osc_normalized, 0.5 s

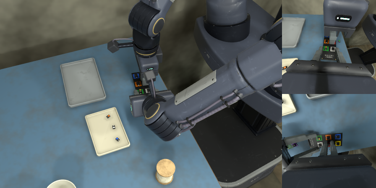R 442 -49 819, 0 0 -100, -28 -96 0, 9. L 464 -6 816, -23 -79 -57, -96 28 0, 42. Camera 736 463 1511, -30 -53 -79, -88 47 1

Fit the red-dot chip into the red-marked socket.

[0.000, 0.000, 0.000, -0.003, 0.001, -0.007, 0.57, 0.000, 0.000, 0.000, 0.000, 0.000, 0.000, 0.24]
